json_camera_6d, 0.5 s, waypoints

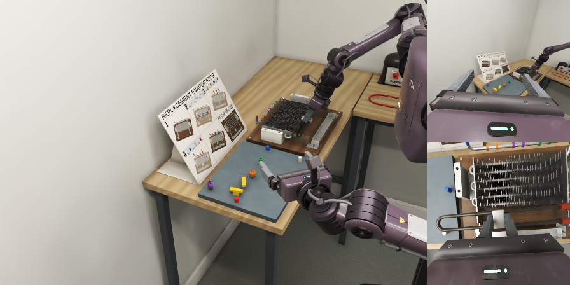R 381 -103 1801, -30 67 68, 47 -51 72, 25. L 173 47 1064, -29 -46 84, 96 -19 23, 110. Base. Camera 1045, -5 -83 -56
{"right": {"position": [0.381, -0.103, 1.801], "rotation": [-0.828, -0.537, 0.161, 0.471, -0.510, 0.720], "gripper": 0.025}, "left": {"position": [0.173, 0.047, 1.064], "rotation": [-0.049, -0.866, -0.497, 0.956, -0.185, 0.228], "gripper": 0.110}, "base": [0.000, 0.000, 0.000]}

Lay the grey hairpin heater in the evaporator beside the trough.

{"right": {"position": [0.414, -0.116, 1.856], "rotation": [-0.822, -0.541, 0.175, 0.487, -0.510, 0.709], "gripper": 0.000}, "left": {"position": [0.173, 0.047, 1.065], "rotation": [-0.049, -0.867, -0.497, 0.956, -0.185, 0.229], "gripper": 0.110}, "base": [0.000, 0.000, 0.000]}
